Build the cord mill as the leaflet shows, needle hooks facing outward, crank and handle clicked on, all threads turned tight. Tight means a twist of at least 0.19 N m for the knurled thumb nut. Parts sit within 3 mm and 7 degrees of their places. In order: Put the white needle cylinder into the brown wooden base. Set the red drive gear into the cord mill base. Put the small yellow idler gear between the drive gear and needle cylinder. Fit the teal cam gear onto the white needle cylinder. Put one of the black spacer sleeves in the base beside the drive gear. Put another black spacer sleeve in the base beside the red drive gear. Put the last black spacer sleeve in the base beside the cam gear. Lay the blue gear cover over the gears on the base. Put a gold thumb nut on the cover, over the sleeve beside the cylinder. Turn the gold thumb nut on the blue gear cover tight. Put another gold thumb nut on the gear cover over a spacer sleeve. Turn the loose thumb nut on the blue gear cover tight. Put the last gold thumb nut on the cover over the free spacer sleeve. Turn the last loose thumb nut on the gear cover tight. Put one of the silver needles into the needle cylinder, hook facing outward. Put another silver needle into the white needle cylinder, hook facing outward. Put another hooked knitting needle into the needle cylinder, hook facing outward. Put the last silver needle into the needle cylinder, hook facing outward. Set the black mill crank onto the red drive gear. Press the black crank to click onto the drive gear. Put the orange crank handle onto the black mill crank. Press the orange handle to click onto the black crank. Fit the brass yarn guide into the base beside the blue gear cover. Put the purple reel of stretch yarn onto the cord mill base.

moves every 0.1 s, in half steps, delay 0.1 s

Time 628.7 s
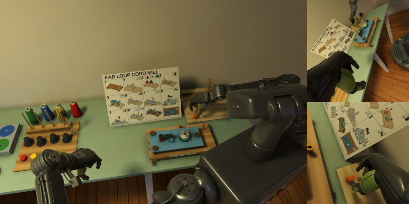C545 R553736464500600500425500567021t515522624i515571626m507544574r490541565l478539560e645667438 L436692351501600500440500420025t515481625i515426625m507456574r490460566l479461560e452653269

R505516497500502500500e496500501
R505532495t500505500i499494500
R505534497
R502528498t500505500i500494500
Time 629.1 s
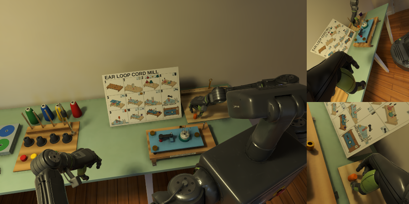C545 R553740463500600500426500567017t515524625i515569626m507544574r490541565l478539560e644668438 L436692351501600500440500420025t515481625i515426625m507456574r490460566l479461560e452653269

R502514498t500505500i501493500
R502504498t500505500i501493500
Ri501493500
Rt501504499i501494498
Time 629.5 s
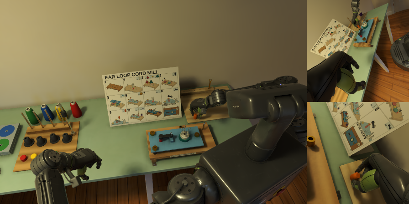C545 R554743463500600500426500567010t515529625i515563626m507544574r490541565l478539560e644670438 L436692351501600500440500420025t515481625i515426625m507456574r490460566l479461560e452653269

Rt501513496i502487495m500500498r500500498l501500498
Rt502521493i503480492m500500497r500500497
Rt502523492i503480492l501500497
Ri504479492m500500497r500500497
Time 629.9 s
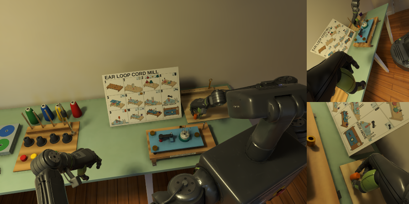C545 R554743463500600500426500567008t514530624i515561625m507544572r490541563l479539558e644670438 L436692351501600500440500420025t515481625i515426625m507456574r490460566l479461560e452653269

Rm500500497r500500497l500500498
Rt504521493m500500497l500500498
Rm500500497r500500497l500500498
hold
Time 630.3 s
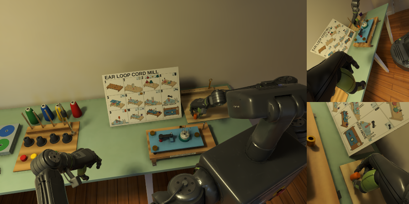C545 R554743463500600500426500567006t512531624i518561626m507544568r490540560l479540555e644670438 L436692351501600500440500420025t515481625i515426625m507456574r490460566l479461560e452653269

R502494500t507521493m500500497r500501497l500501498
R500472498
R499448496500498500500t507521493m500500497l500501498
R487426480500490500500r499501498l500501498
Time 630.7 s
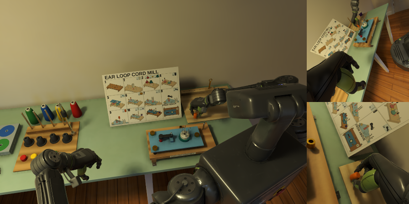C545 R553740463500600500426500567007t514531624i518561626m507544565r491541557l479540553e644669438 L436692351501600500440500420025t515481625i515426625m507456574r490460566l479461560e452653269

R473416462500480500500
R458426442500470500500t506521493m500501499r499501499l500501499e480464511
R445444428500464500500
R440454421500460500500
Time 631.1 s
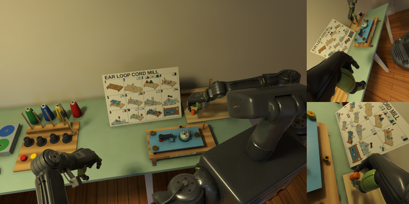C545 R546724453500600500416500554007t515531624i518561626m507545563r490542556l478542551e643662440 L436692351501600500440500420025t515481625i515426625m507456574r490460566l479461560e452653269

R441456419498460500500
R440456421498460500500
R442456421500460500500e440474514 Le500502500
R442456421500460500500e436472511 Le500500500
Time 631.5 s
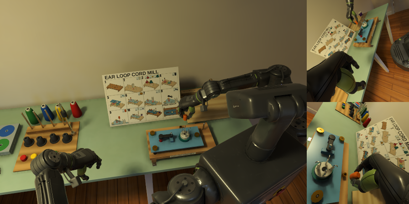C545 R533715436501600500403501526007t518531624i518560626m507545563r490542556l478542551e633658443 L435692351501600500440500420025t515481625i515426625m507456574r490460566l479461560e452653269

R442456421500460502500e432476509
R444462424498462502500e432484507
R447470428498464500500e431486502 Le500500500
R463494448500474500500
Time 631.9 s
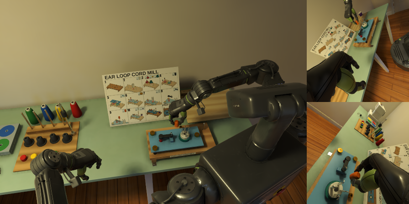C545 R520706419501600499400501497007t518531624i518560626m507545563r490542556l478542551e618653445 L435692351501600500440500420025t515481625i515426625m507456574r490460566l479461560e452652269

R480516469500484500500
R492510487
hold
R504498499500500502500
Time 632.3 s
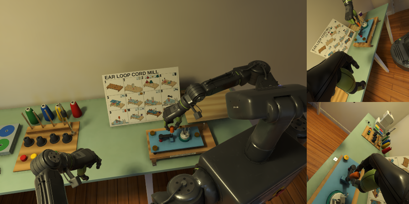C545 R515708414501600500401501487007t518531624i518560626m507545563r490542556l478542551e610653445 L435692351501600500440500420025t515481625i515426625m507456574r490460566l479461560e452653269

hold
hold
R502504500507500507500
R504510501512500514500
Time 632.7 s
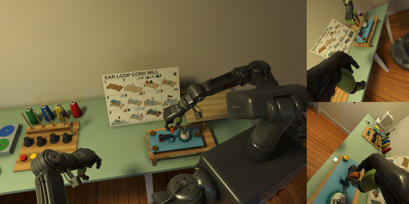C545 R515708413500600500401500486007t518531624i518560626m507545563r490542556l478542551e610653445 L436692351501600500440500420025t515481625i515426625m507456574r490460566l479461560e452653269

R504514499510500512500
R504514499505500507500
R502510498
R502510500
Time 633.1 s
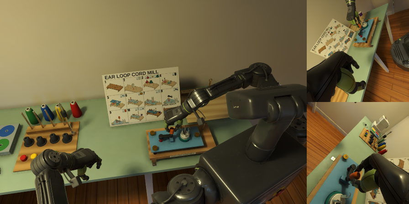C545 R515711414493600506401494486007t518531624i518560626m507545563r490542556l478542551e612656445 L436692351501600500440500420025t515481625i515426625m507456574r490460566l479461560e452653269

R502512500
R502516500
R502518498
R502516498
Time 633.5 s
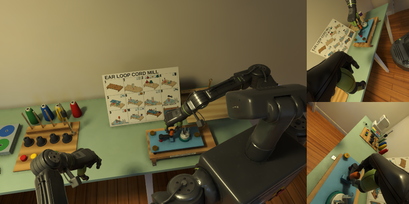C545 R515715414493600506401494486007t518531624i518560626m507545563r490542556l478542551e612658445 L435692351501600500440500420025t515481625i515426625m507456574r490460566l479461560e452653269

hold
R502502498
hold
hold
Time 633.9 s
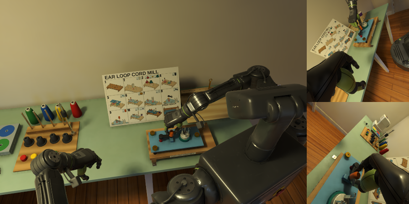C545 R515716414493600506401494486007t518531624i518560626m507545563r490542556l478542551e612660445 L436692351501600500439500420025t515481625i515426625m507456574r490460566l479461560e452653269

Rt501511497i500489496
Rt500499500i500499500
Rt500498500i500502500
Rt500496500i501504500
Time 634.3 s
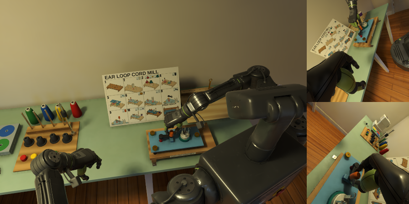C545 R515716413493600506401494486009t518529624i518561626m507545563r490542556l478542551e612660445 L436692351501600500440500420025t515481625i515426625m507456574r490460566l479461560e452653269

Rt500495500i500507500m500499503r500499502l500499501
R504498501t498495500i498507500m500499507r501497503l500500503
Rt498498500i498504500m500498507r500499506l500499503
Rt498500500i498501500m500499507r500499504l501498506
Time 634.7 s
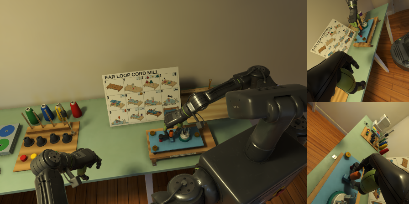C545 R515717414493600506401494486017t517524624i517568626m507544567r490540558l478541553e612660445 L435692351501600500440500420025t515481625i515426625m507456574r490460566l479461560e452653269

R502486500m499500505r500500503
R502468500t499501500r500500502l500500503
R502460498t499505500i499494500r500500504l500500503e498470502
R500464498496500497500m500500501
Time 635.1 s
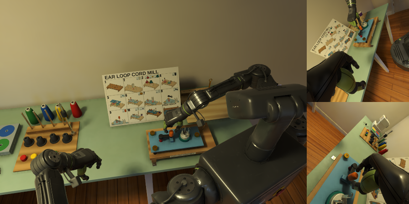C545 R515713414493600506401494486016t515525624i516569626m506543573r490540563l478540558e612658445 L436692351501600500439500420025t515481625i515426625m507456574r490460566l479461560e452653269

R500476500495500495500t500505500i500493499
R500490500493500493500t500504500i501492499
R500496500493500493500t500504500
R500498500495500493500t500504500
